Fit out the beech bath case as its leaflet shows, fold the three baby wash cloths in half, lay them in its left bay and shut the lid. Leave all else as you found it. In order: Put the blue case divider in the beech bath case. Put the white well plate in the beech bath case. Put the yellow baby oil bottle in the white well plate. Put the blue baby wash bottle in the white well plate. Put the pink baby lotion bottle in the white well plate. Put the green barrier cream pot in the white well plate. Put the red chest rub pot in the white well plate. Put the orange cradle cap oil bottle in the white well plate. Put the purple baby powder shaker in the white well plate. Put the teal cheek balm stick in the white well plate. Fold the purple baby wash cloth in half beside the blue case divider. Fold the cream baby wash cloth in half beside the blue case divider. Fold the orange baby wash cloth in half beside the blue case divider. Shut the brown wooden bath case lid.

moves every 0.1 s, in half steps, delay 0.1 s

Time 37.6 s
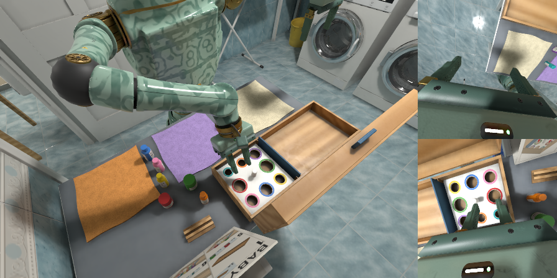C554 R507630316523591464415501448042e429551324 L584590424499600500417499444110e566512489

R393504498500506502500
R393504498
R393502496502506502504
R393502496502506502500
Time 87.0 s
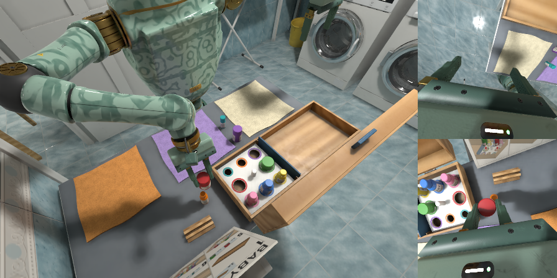C554 R490627306521592465414500449035e411552322 L584590424499600500417499444110e566512489

R592502522500490500500
R579510516498492498500
R560522510
R541532503500498498500
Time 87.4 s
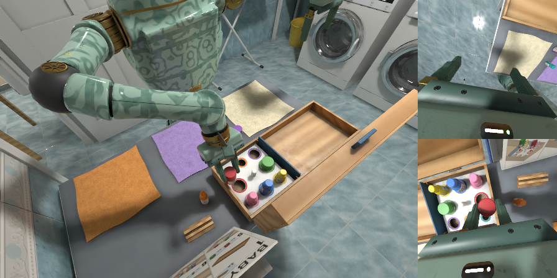C554 R506629309522591466417500445035e424553322 L584590424499600500417499444110e566512489

R526538497
R516532496
R508524497
R504512499
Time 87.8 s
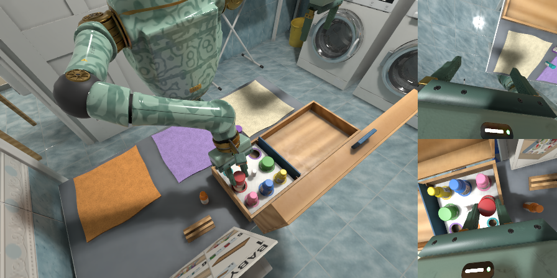C554 R511637309523591466417500444035e431559323 L584590424499600500417499444110e566512489

hold
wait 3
R500500500
R500502500
R500506500
